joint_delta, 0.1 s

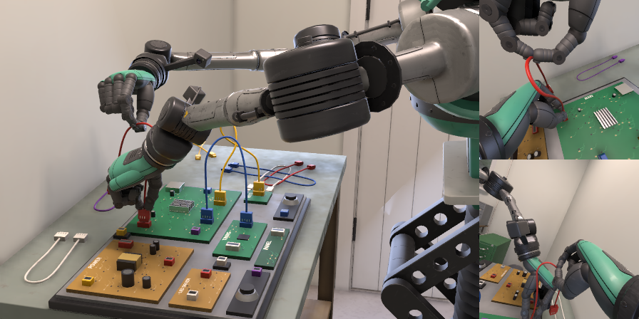R joints 74 7 -62 51 132 -57 -65, 558 160 197, -19 67 -72, 15 74 65, 0, tips 18 39 107, 20 51 108, 6 45 63, -10 43 56, -22 42 51. L joints 95 59 -108 108 51 -35 79, 547 154 68, 3 -37 -93, -100 -3 -2, 0, tips 16 -37 125, 16 -53 126, 7 -43 75, -10 -41 66, -22 -39 60. Torso joints 248. Base. Camera 111 1153 514, 25 -91 -32, -97 -26 0

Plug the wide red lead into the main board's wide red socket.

R503496501491501497499500t500509495i501492495m500500501r500500500l500500500 L497495479490478517518501t500491497i502510496m500500499l501500499 T498 B500500500
